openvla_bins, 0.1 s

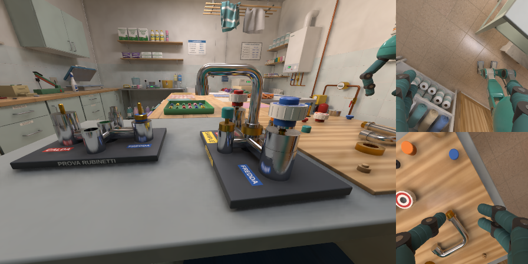R 567 -125 421, 3 94 34, 92 10 -38, 45, tips 0 -32 145, 12 31 146, -12 31 147. L -421 -42 -198, 0 94 34, 79 -21 58, 126, tips 0 75 145, 12 -74 147, -12 -74 147. Base. Head -38 20. Camera 1009, 0 -94 -34

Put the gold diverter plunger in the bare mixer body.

128 128 128 128 128 128 93 128 128 128 128 128 128 128 128 128 128 128 128 128 128 128 255 128 128 128 128 128 128 128 128 128 128 128 128 128 128
